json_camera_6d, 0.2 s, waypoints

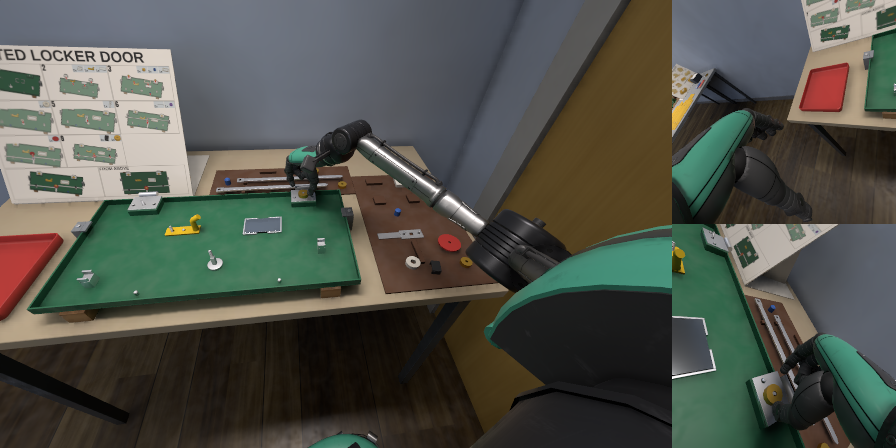R -91 -93 691, -16 64 75, -78 -55 30, 23, tips 7 20 123, 15 72 126, 7 44 74, -10 40 66, -22 40 59. L -534 131 167, -5 70 71, 76 49 -43, 96, tips 15 12 123, 21 -106 124, 4 -106 125, -13 -107 122, -28 -104 102. Base. Head -30 40. Camera 497, 5 -71 -70
{"right": {"position": [-0.091, -0.093, 0.691], "rotation": [-0.606, 0.540, -0.584, -0.779, -0.552, 0.298], "gripper": 0.023, "thumb": [0.007, 0.020, 0.123], "index": [0.015, 0.072, 0.126], "middle": [0.007, 0.044, 0.074], "ring": [-0.010, 0.040, 0.066], "little": [-0.022, 0.040, 0.059]}, "left": {"position": [-0.534, 0.131, 0.167], "rotation": [0.647, -0.519, 0.559, 0.761, 0.487, -0.429], "gripper": 0.096, "thumb": [0.015, 0.012, 0.123], "index": [0.021, -0.106, 0.124], "middle": [0.004, -0.106, 0.125], "ring": [-0.013, -0.107, 0.122], "little": [-0.028, -0.104, 0.102]}, "base": [0.000, 0.000, 0.000], "head": [-0.519, 0.692]}

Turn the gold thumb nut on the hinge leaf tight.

{"right": {"position": [-0.102, -0.089, 0.688], "rotation": [-0.605, 0.538, -0.587, -0.780, -0.550, 0.299], "gripper": 0.013, "thumb": [0.015, 0.019, 0.124], "index": [0.015, 0.072, 0.126], "middle": [0.007, 0.044, 0.074], "ring": [-0.010, 0.040, 0.066], "little": [-0.021, 0.040, 0.059]}, "left": {"position": [-0.534, 0.131, 0.167], "rotation": [0.652, -0.516, 0.556, 0.757, 0.489, -0.434], "gripper": 0.096, "thumb": [0.015, 0.012, 0.123], "index": [0.021, -0.106, 0.124], "middle": [0.004, -0.106, 0.125], "ring": [-0.013, -0.107, 0.122], "little": [-0.028, -0.104, 0.102]}, "base": [-0.001, 0.000, 0.001], "head": [-0.517, 0.691]}
